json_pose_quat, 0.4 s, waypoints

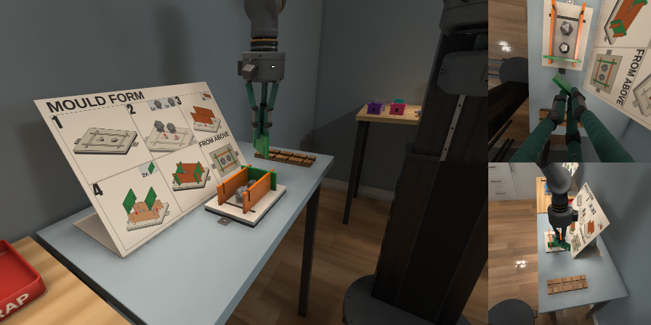R 235 -470 136, -1 -4 -100, 78 -63 2, 11. Camera 768 -179 307, -77 -51 -39, -54 84 -3
{"arm": {"position": [0.235, -0.470, 0.136], "rotation": [0.015, 0.902, 0.431, -0.013], "gripper": 0.011}}

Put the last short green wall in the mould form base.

{"arm": {"position": [0.345, -0.452, 0.137], "rotation": [0.019, 0.783, 0.622, -0.012], "gripper": 0.000}}
